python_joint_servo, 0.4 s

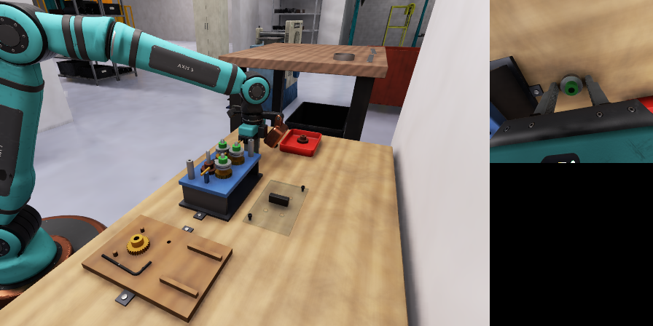R joints -31 20 90 0 70 37, 727 406 13, 0 0 -100, 9 100 0, 52. Camera 952 -309 412, -29 82 -49, 94 33 0
arm.servo_j([-0.548, 0.347, 1.569, -0.003, 1.221, 0.643])
arm.gripper.move(0.052)

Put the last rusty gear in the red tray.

arm.servo_j([-0.547, 0.323, 1.477, -0.002, 1.337, 0.642])
